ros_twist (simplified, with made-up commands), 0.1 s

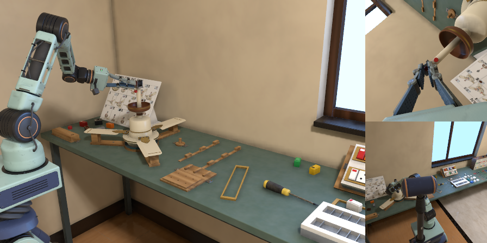R 640 155 324, 85 -43 -28, -3 50 -86, 11. Base. Camera -428 -1174 689, 69 65 -31, 68 -74 -3

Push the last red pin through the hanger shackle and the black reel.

twist: {linear: {x: 0.019, y: -0.001, z: 0.000}, angular: {x: 0.00, y: 0.00, z: 0.00}}
gripper: {position: 0.008}
cmd_vel: {linear: {x: 0.000, y: 0.000}, angular: {z: 0.00}}
